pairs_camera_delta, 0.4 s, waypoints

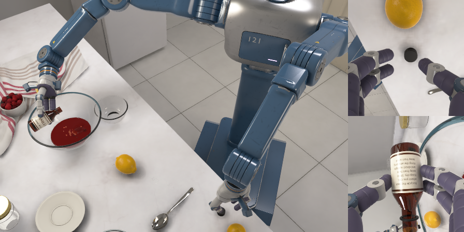R -429 2 1095, 6 90 -43, -2 43 90, 33, tips 0 -25 145, 12 25 146, -12 27 147. L 159 266 983, -1 61 79, -94 25 -21, 33, tips 0 25 145, 12 -24 147, -12 -24 147. Camera 1887, 0 -65 -76

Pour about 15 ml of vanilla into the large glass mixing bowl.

R: position x=+1 y=+0 z=+1 rotation rx=+6.5 ry=+5.9 rz=-5.1 grip=-14 thumb thumb_x=+0 thumb_y=+25 thumb_z=-10 index index_x=+0 index_y=-20 index_z=-7 middle middle_x=+0 middle_y=-22 middle_z=-7 | L: position x=+21 y=-17 z=-29 rotation rx=+0.1 ry=+0.1 rz=-0.2 grip=-1 thumb thumb_x=+0 thumb_y=+0 thumb_z=+0 index index_x=+0 index_y=+0 index_z=+0 middle middle_x=+0 middle_y=-1 middle_z=-1
